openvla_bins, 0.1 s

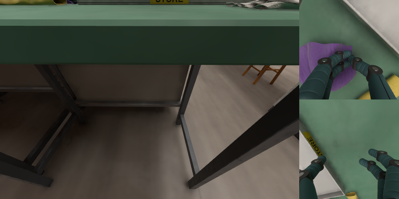R 15 -235 169, -8 71 70, -30 66 -69, 84, tips 0 -61 146, 12 50 147, -12 30 147. L -260 -347 360, -4 69 73, 59 60 -54, 0, tips 0 4 145, 12 -3 148, -12 -1 146. Base. Head 0 43. Camera 9, 0 -73 -68

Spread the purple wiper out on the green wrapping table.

128 128 128 128 128 128 170 128 128 128 128 128 128 128 128 128 128 127 127 128 128 128 0 128 128 128 128 128 128 128 128 128 128 128 128 128 128
